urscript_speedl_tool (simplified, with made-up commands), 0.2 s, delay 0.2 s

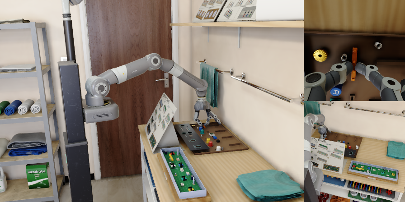R 340 709 1992, 7 100 1, 99 -7 14, 3, tips 0 -15 175, 30 110 168, 0 11 178, -30 110 168. Base. Camera 738, -1 26 97, 100 4 0

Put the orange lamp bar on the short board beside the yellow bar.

speedl(in_tool([-0.017, 0.002, -0.103, 0.00, 0.00, 0.00]), a=5)
rq_move(255)
set_thumb([0.000, 0.000, 0.000])
set_index([0.000, -0.024, 0.010])
set_middle([0.000, 0.000, 0.000])
set_ring([0.000, -0.024, 0.010])
set_base([0.000, 0.000, 0.00])
